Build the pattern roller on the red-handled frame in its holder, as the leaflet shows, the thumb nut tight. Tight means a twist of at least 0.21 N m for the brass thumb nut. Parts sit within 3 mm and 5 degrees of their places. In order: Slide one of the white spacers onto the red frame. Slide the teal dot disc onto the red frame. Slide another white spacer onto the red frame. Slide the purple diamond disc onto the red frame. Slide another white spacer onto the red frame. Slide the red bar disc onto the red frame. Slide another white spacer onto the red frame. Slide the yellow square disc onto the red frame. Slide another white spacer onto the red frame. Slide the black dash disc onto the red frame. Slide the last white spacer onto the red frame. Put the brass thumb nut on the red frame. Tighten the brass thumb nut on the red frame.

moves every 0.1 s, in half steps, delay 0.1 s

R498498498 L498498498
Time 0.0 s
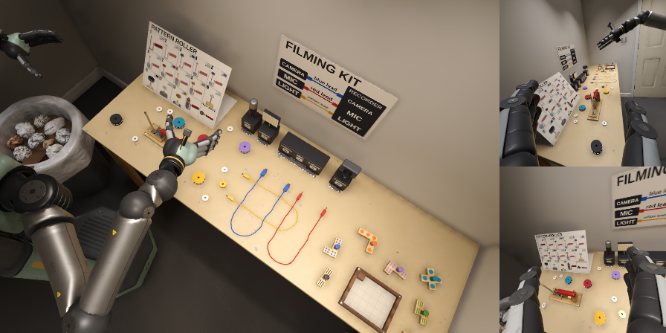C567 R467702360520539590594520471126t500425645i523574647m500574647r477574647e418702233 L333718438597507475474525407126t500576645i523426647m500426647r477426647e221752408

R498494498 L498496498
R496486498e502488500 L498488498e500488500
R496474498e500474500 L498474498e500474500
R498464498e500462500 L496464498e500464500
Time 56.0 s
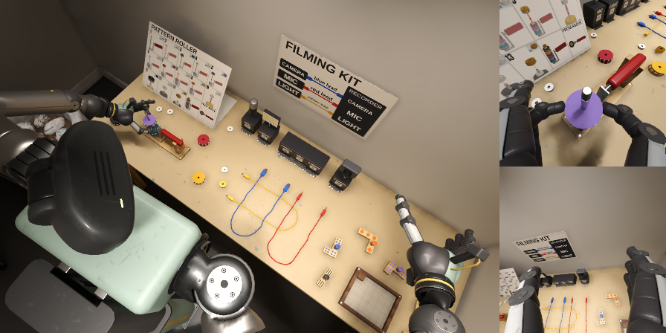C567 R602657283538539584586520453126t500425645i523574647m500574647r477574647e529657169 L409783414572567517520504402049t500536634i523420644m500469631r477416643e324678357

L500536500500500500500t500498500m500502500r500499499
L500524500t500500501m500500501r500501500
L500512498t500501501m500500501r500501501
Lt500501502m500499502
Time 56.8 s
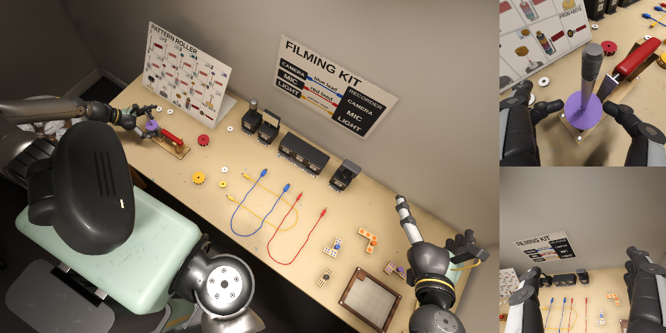C567 R602657283538539584586520453126t500425645i523574647m500574647r477574647e529657169 L409790414572567517519504402058t500540638i523418644m500464637r477414642e325688356

L498498500i500487491m500496505r500492494
L484490497i500488491r500490492
L468476493i500491493
L452448492500508504500t500499499i500494495r500494494
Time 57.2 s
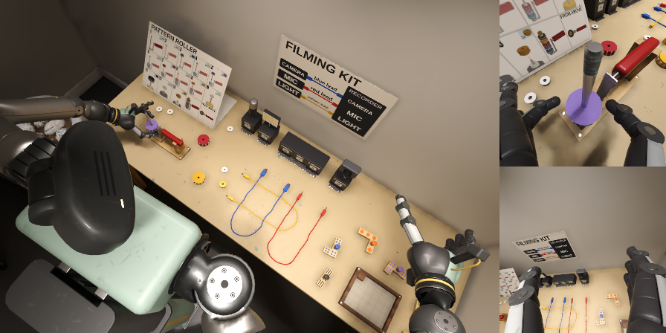C567 R603657283538539584586520453126t500425645i523574647m500574647r477574647e529657169 L407789413572567517520504402069t500545643i523403633m500458644r477403634e325687356

L444422494500520508500t500497497i500496497m500501498r500496497
L464418504499530514500t500493492m500505494
L495428512499536518500t500490487m500508490
L511436517499538518500t500489489m500509489
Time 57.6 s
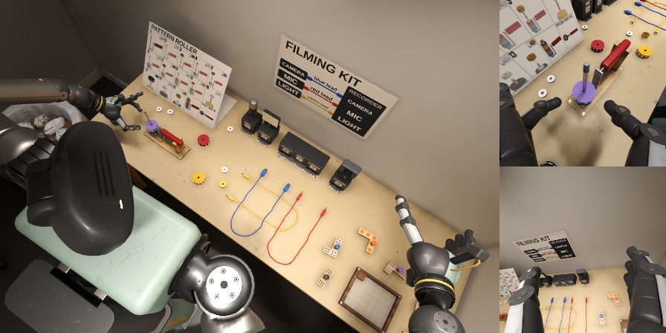C567 R602657283538539584586520453126t500425645i523574647m500574647r477574647e529657169 L398774413568573506503505400060t500540638i523397629m500462640r477397629e324668359

L511446517501538518500t500492493m500509493
L509458514501536516500m500503497e523572519
L511462513501536514500t500497499m500503499
L515468513503538514500t500498500m500504499
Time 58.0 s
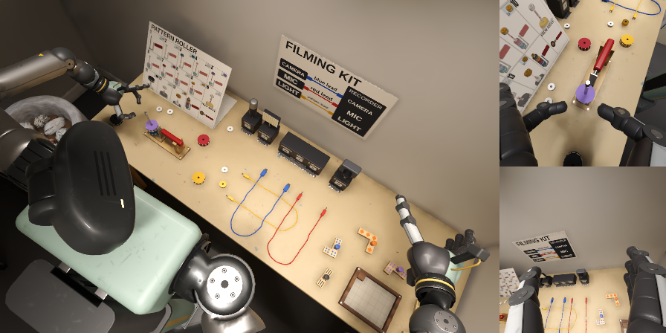C567 R602657283538539584586520453126t500425645i523574647m500574647r477574647e529657169 L400764417558581490477505403040t500529628i523397629m500471631r477397629e326676361

L516478511503536514500t500507506r500501501
L518482511503534514500t500498501r500500499e556528549
L518488511505534512500m500501500r500500499e550496550
L514496511506534510500r500499499e546476550
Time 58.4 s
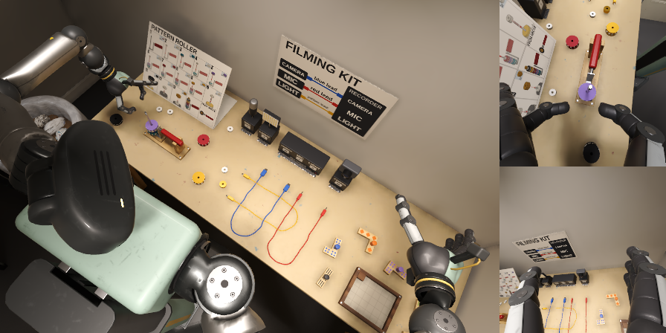C567 R603657283538539584586520452126t500425645i523574647m500574647r477574647e529657169 L403759419546586479453504412038t500530630i523397629m500474630r477398630e336685370

L512502511506532510500e544470546
L511508513508534510500e546472542
L515520515509542512500e560478547
L519532519511552513500e574480549
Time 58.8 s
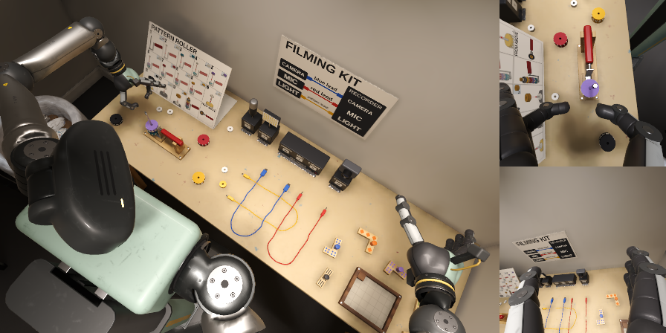C567 R602657283538539584586520452126t500425645i523574647m500574647r477574647e529657169 L406761422533590473431504427035t500527629i523397629m500475630r477397628e346680379

L521542521513556513500e580480550
L519548521514556511500e578482541
L517550517514556509500e573484533
L517548517514556507500e569490525
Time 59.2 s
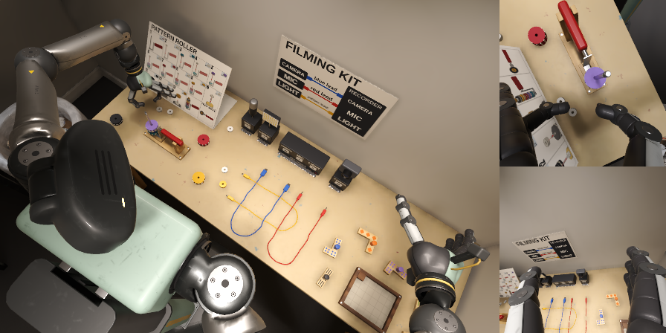C567 R603657283538539584586520452126t500425645i523574647m500574647r477574647e529657169 L410771427514595471408502461035t500527629i523397629m500475630r477397629e362676389

L517546519514556503500e561502519
L517548519514558503500
L517548519516556501500
L519546519516556499500
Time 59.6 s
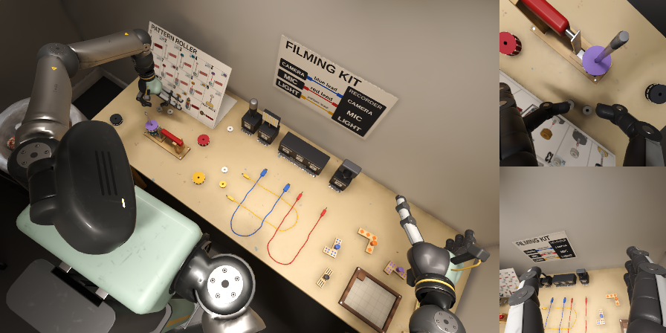C567 R603657283538539584586520453126t500425645i523574647m500574647r477574647e529657169 L414781431501598478400501504035t500527629i523397629m500475630r477397629e375676394

L517544517514556499500
L515542517514556497500
L515542517516556495500
L515540517514554493500
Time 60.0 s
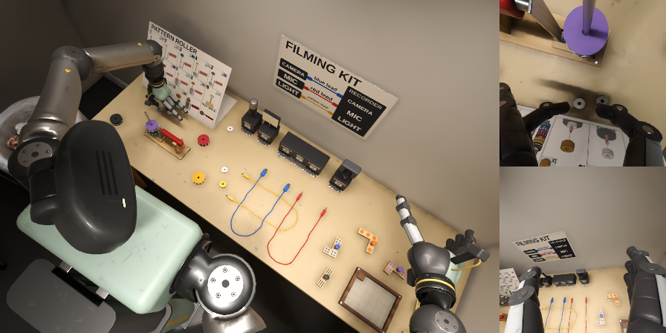C567 R603657283538539584586520453126t500425645i523574647m500574647r477574647e529657169 L417791436496599489411501545035t500527629i523397629m500475630r477397629e382679394

L513538515512546493500
L509536512510538492500
L506532508508528494500
L504524506506518496500
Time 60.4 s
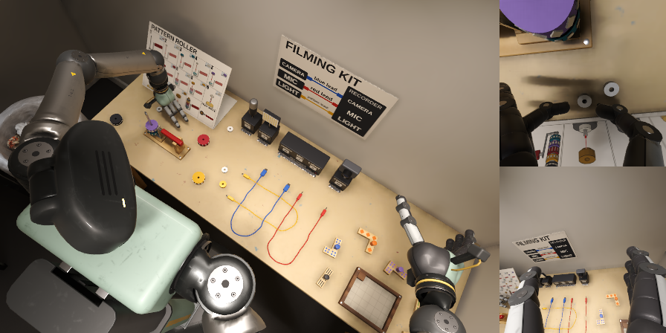C567 R603657283538539584586520453126t500425645i523574647m500574647r477574647e529657169 L420799440498600498430500571035t500527629i523397629m500475630r477397629e384682394

L502516502
L500508500500502498500
hold
L498500498
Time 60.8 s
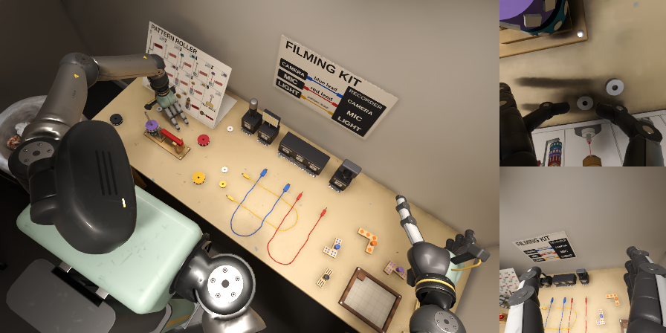C567 R603657283538539584586520453126t500425645i523574647m500574647r477574647e529657169 L421803440500600500434500575035t500527629i523397629m500475630r477397629e385684394

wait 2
L498500500
L498502502
L500504504
L500508504
